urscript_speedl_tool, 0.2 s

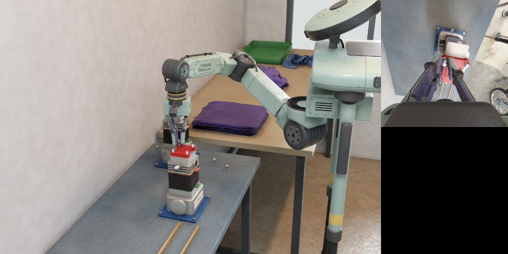R -61 734 1574, 0 100 0, 99 0 -17, 12. Base. Camera 992, -1 40 92, 100 3 0

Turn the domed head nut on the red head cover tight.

speedl(in_tool([0.000, 0.000, -0.002, 0.00, 0.00, -0.49]), a=5)
rq_move(238)
set_base([0.000, 0.000, 0.00])
